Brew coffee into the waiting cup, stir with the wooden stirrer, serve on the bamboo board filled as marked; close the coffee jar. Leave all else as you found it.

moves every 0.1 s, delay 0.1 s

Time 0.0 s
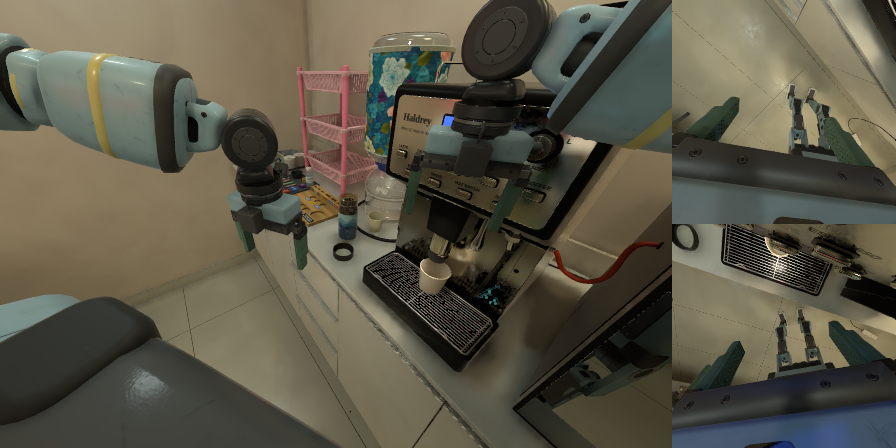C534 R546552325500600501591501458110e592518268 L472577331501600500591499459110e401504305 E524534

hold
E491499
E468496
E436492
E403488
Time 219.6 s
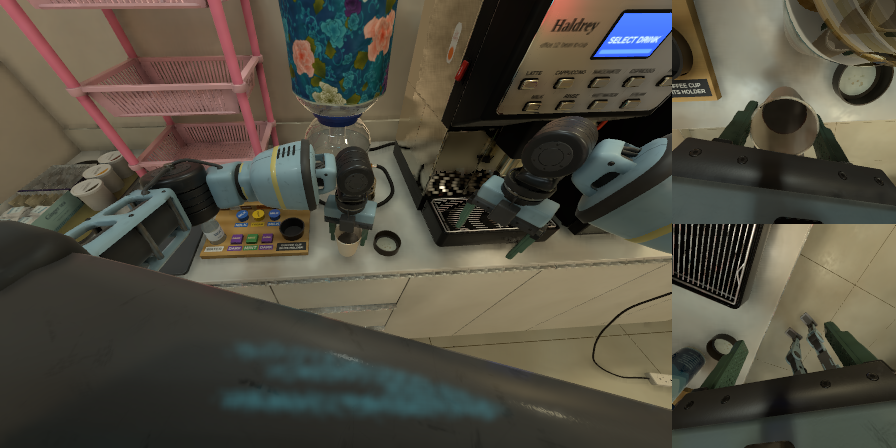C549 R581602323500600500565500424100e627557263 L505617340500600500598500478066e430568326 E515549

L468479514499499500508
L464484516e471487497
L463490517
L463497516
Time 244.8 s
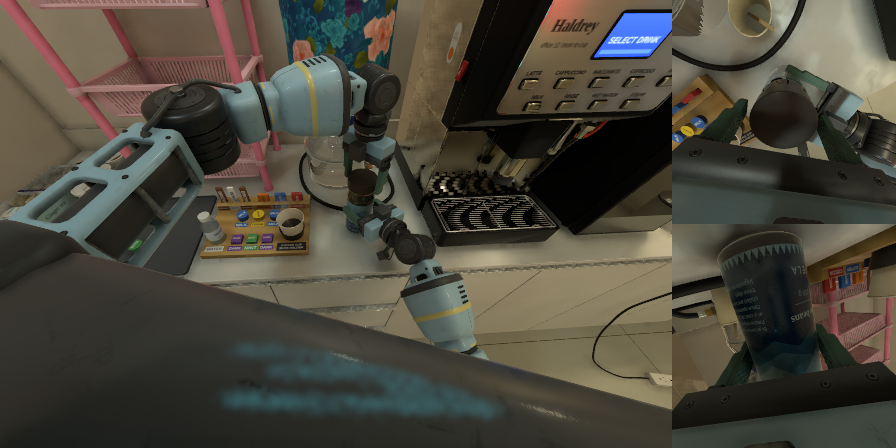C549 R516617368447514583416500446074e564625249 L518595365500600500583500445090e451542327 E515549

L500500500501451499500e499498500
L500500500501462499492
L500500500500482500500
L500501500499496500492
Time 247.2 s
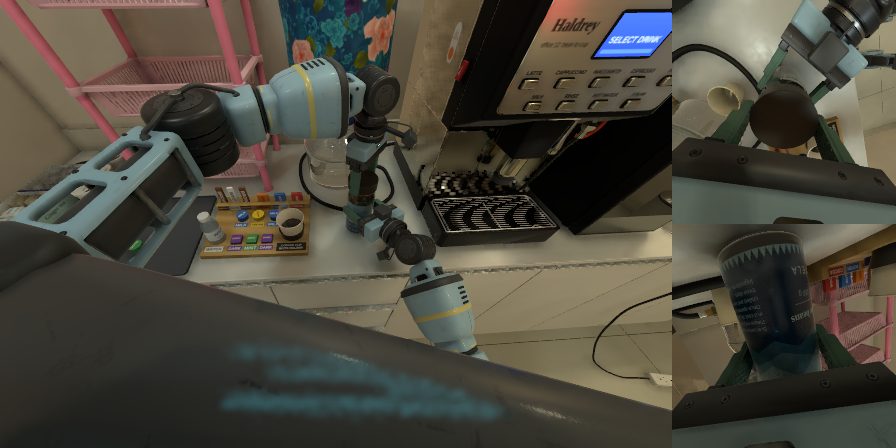C549 R517617368447514583416499446074e564625249 L518596365501600501425501434076e450544327 E515549

L500500499499549502500
L500500500499549502500
L499500500499550502500e502499500
L499500500499550501500
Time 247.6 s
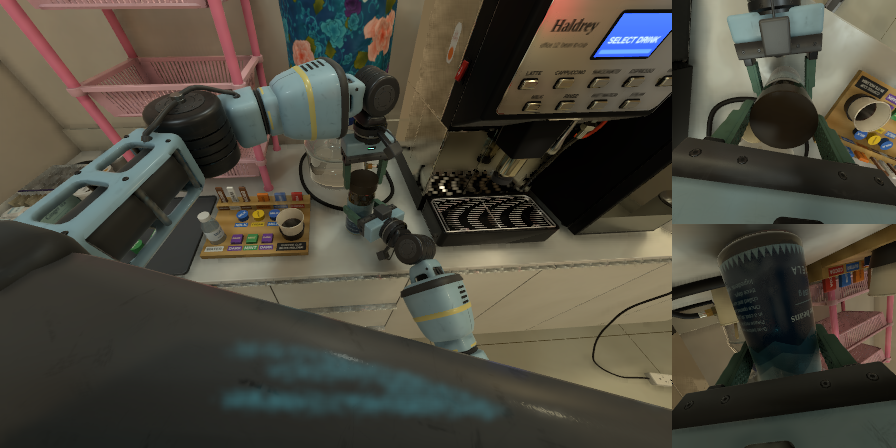C549 R517617368447514583416499446074e564625249 L518596365501600500400501494076e450544328 E515549

L499500500500549502500
L500500500500538502500
L500500500500518502500
hold
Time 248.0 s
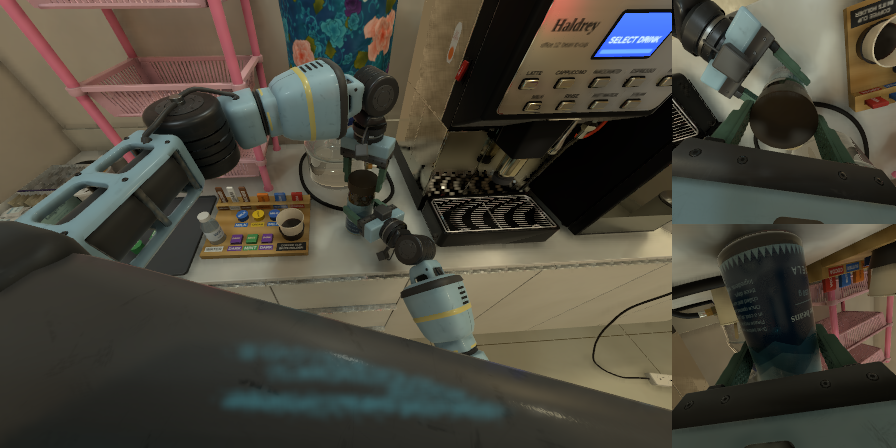C549 R517617368447514583416499446074e564625249 L518596364501600500416501554076e450545327 E515549

hold
L500500500501500501500
hold
L500500501
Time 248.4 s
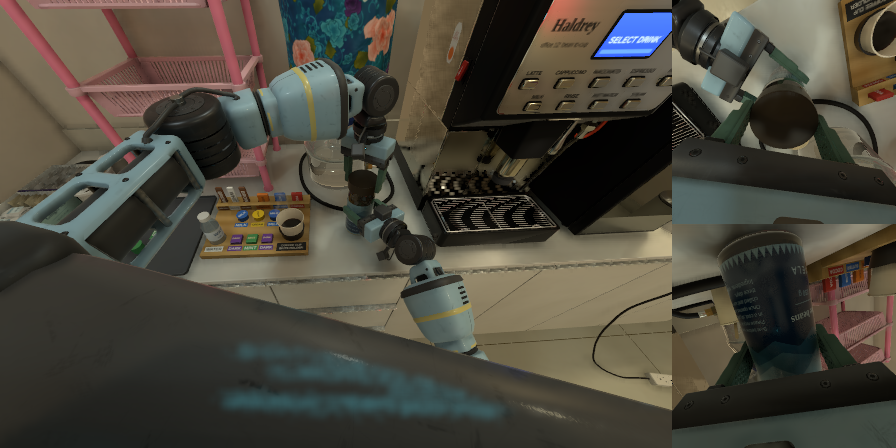C549 R517617368447514583416499446074e564625249 L518596364501600500416501554076e450545328 E515549

hold
L500500501501500501514
hold
hold
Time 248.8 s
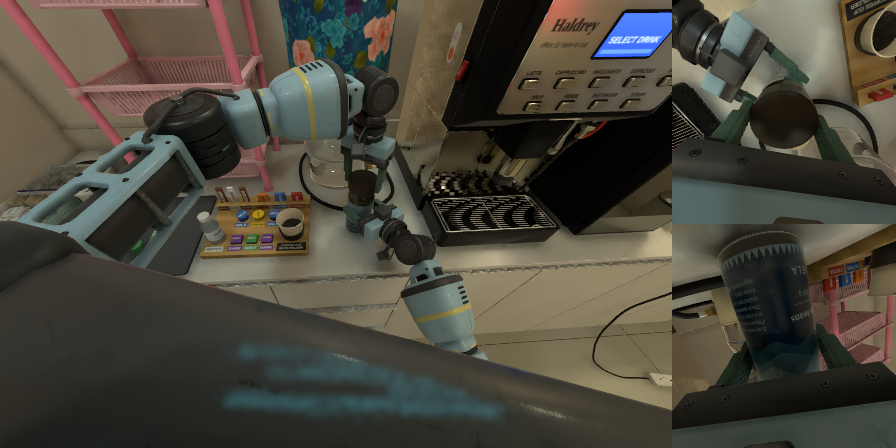C549 R516617368447514583416500446074e564625249 L518596365501600500416501554090e450545327 E515549

L500500500500500501500
hold
L500500500500486500500e500496499
L500500500501464500500
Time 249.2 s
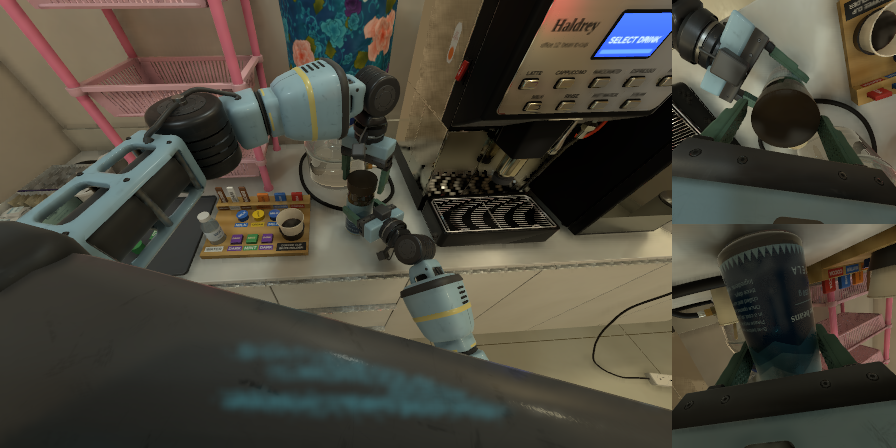C549 R516617368447514583416500446074e564624249 L518596365500600500414500552090e451544327 E515549

L500499500501451500500
L500501500501448500500
L500500500501447500500e500497500
L500500500501447499500
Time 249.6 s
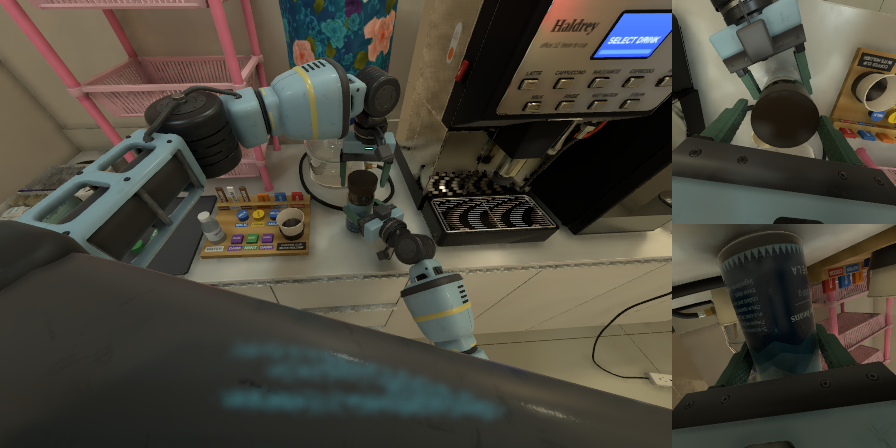C549 R516617368447514583416500446074e564625249 L518596365500600500404500471090e451544327 E515549

L501499500501447499500
L500500500500447500500e501498500
L500500500501447500500
L500500500501447500500
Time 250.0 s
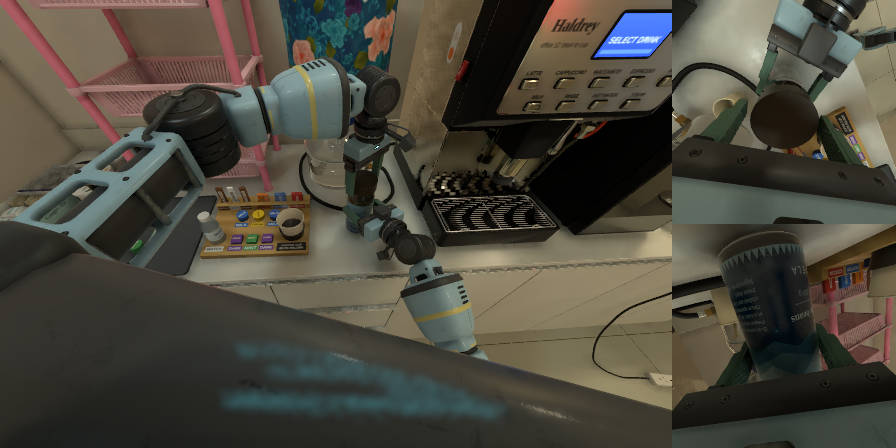C549 R516617368447514583416500446074e564625249 L518596364500600500446500416090e451543327 E515549

L500500500501447500500e501498499
L500500500501447500500
L501500500501447499500
L500501500500448499500e500498500
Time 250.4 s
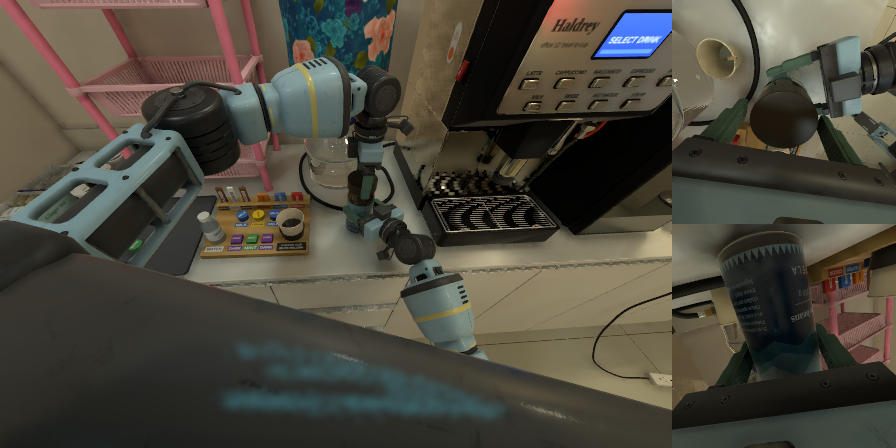C549 R516617368447514583416500446074e564625249 L518596365500600501524501403090e451543327 E515549

L500500500500448500500
L500499500501447500500
L500500500501447500500
L500500500501447500500e499497500
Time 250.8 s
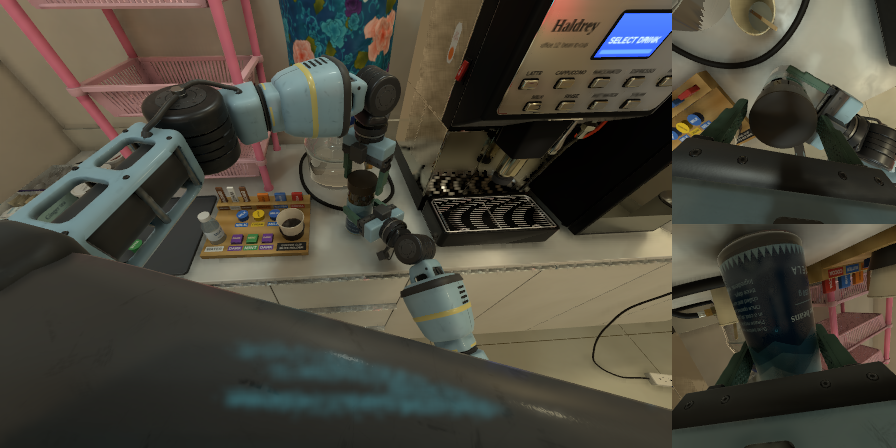C549 R516617368447514583416500446074e564625249 L518596365500600500591500459090e451543327 E515549

L500500500501447500500
L500500500501447499492
L500500500501461499500e499497499
L500500500500483500492
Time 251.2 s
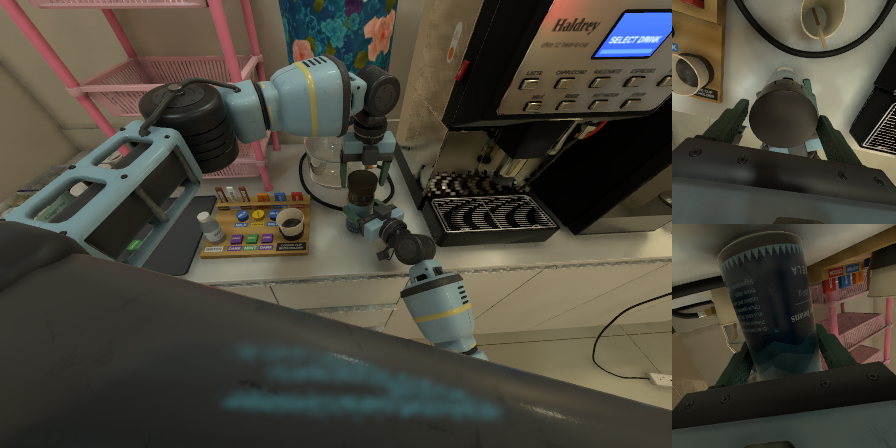C549 R516617368447514583416500446074e564625249 L518596365500600500595500530082e451542327 E515549

hold
L500501500500500500492
L500500500
L500500500500500500492
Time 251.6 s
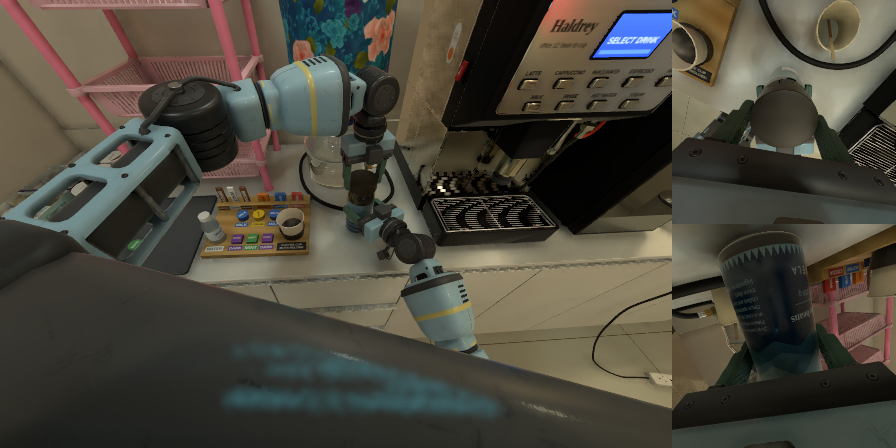C549 R517617368447514583416500446074e565624249 L518596365500600500594500533076e451541327 E515549

L500500500500514500500
L500500500499535501500
L500501500499548501500
L500501500499551501500e501501501
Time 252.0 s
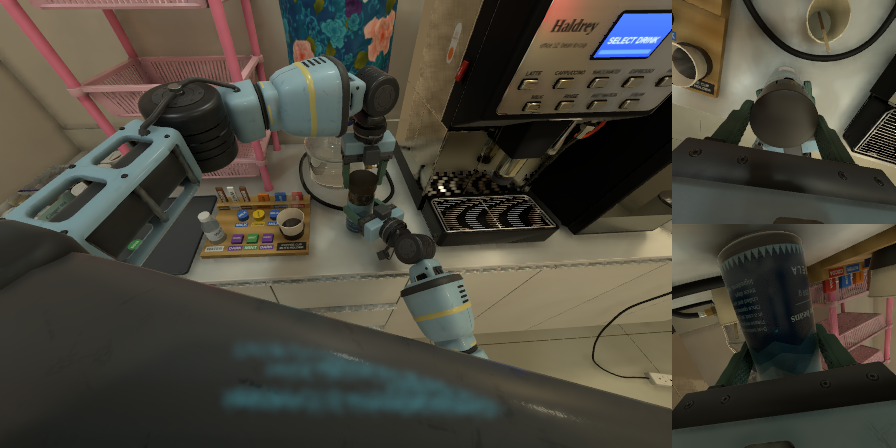C549 R517617368447514583416500446074e564624249 L518596365500600500600500499076e451543327 E515549

L500501500499552501500
L500501500499552501500
L500501500499551501500e502500499
L500501500499551501500
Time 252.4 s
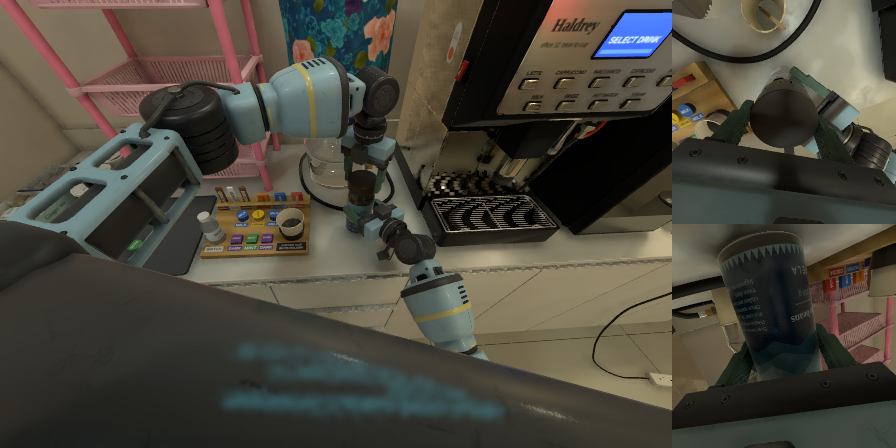C549 R517617368447514583416499446074e564625249 L518596365501600500563500422076e450543327 E515549

L500501500499552501500
L500501500499552501500
L500501500499552501500e502500500
L500501500499552502500
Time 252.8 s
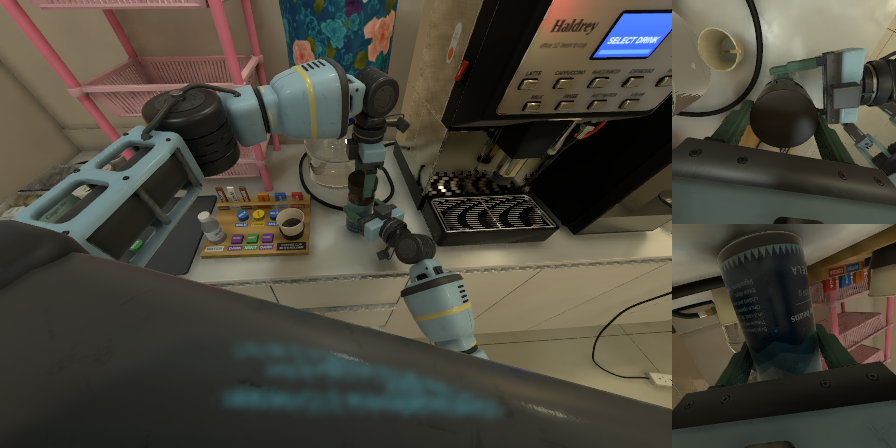C549 R517617368447514583416499446074e564624249 L518597365501600500498501400076e450544328 E515549

L500501500499551502500
L500501500499551502500
L499501500499552501500e501499500
L499501500499552501500
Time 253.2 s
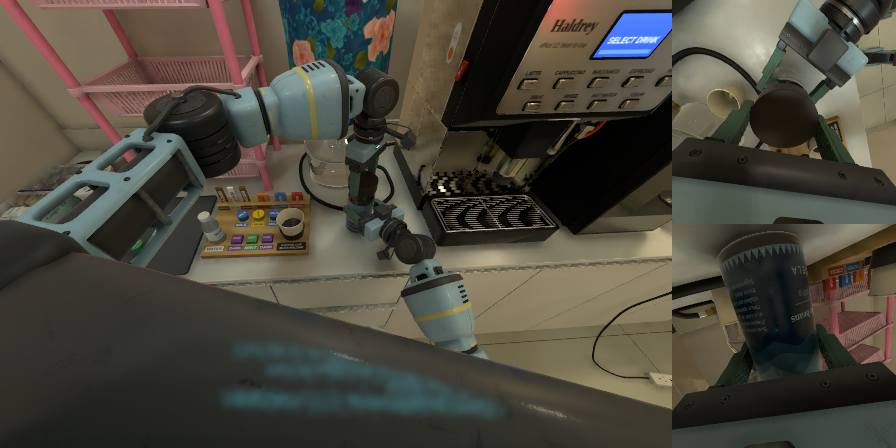C549 R517617368447514583416499446074e564625249 L518597365501600500428501430076e450544328 E515549

L500501499500539502500
L500500499500518502500
hold
hold
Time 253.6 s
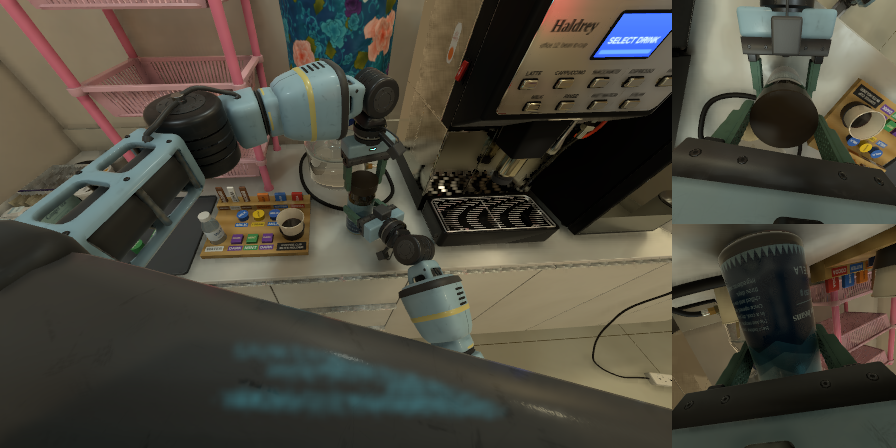C549 R517617368449514585414500448074e562625248 L518597365501600501406501465076e450545328 E515549

hold
hold
hold
hold
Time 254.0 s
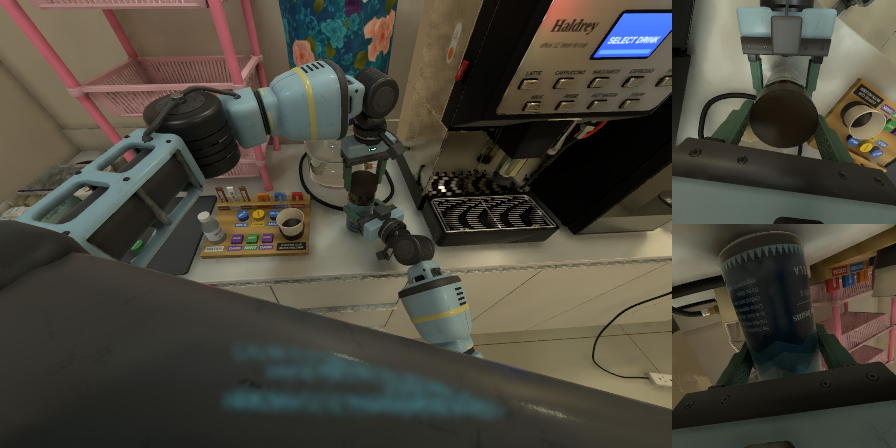C549 R517617368449514585414500448074e562625248 L518597365501600501406501465076e450545328 E515549

hold
hold
hold
hold
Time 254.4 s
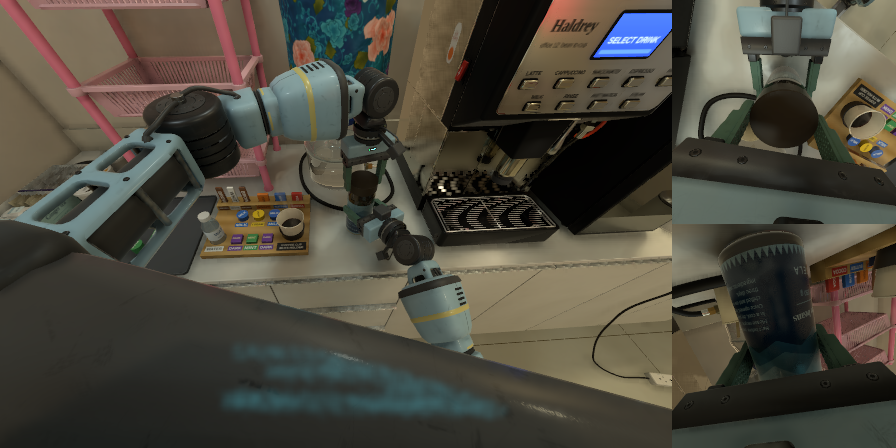C549 R517617368449514585414500448074e562625248 L518597365501600501406501465076e450545328 E515549

hold
hold
hold
hold
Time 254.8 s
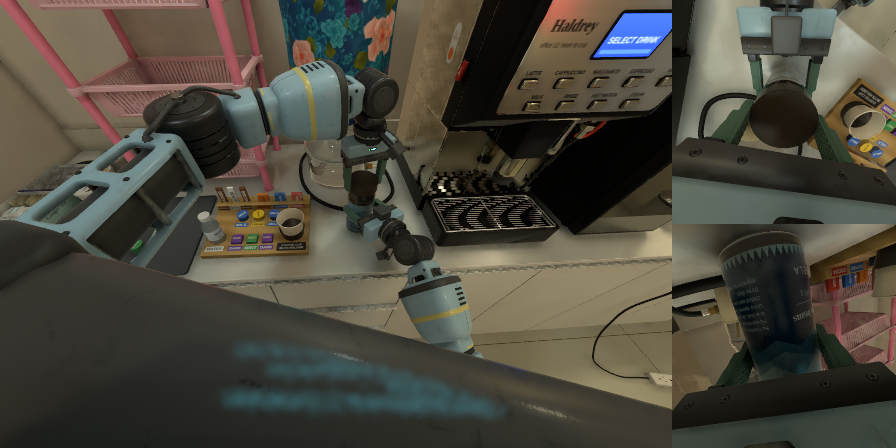C549 R517617368449514585414500448074e563625248 L518597365501600501406501465076e450545328 E515549

hold
R498500499500497500531 L499500500500504502524
hold
R500499500500498500500 L500500500500502501500
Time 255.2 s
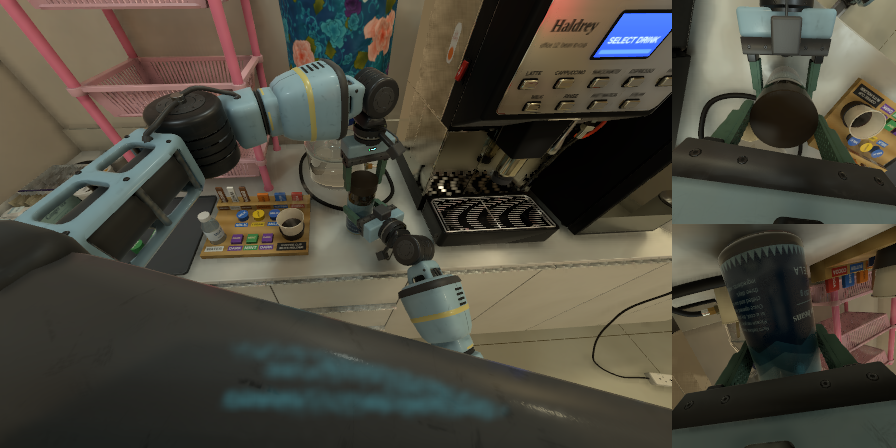C549 R516618368448514584415500447089e563625249 L518597365500600501405501467090e451545327 E515549

hold
R502500496 L500497500
R508498486 L499484500
R515497476 L500472499
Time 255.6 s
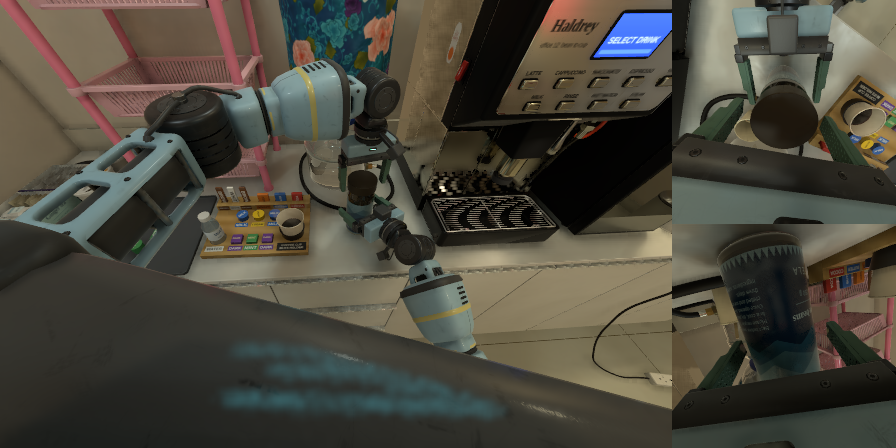C549 R517617366447514584416500446105e565626246 L518596365500600501405500468100e451543327 E515549

R519495471 L500466496
R519494469e517508473 L498467490e495481499
R519488469 L494471478e485482499
R517482472 L491478470e480487500
